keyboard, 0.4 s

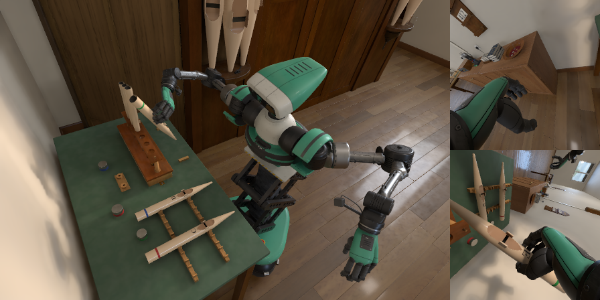R -261 720 903, -67 47 -57, 67 8 -73, 30, tips 16 24 124, 21 69 126, 5 69 125, -12 68 121, -27 65 110. L 431 810 338, -1 100 1, 33 0 94, 62, tips 15 -9 125, 21 -85 126, 4 -86 125, -12 -86 122, -26 -84 111. Base. Camera 1093, 4 70 71, 100 -6 0

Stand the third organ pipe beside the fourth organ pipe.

R> a70 r34 w71 k12 e5 j13 x15
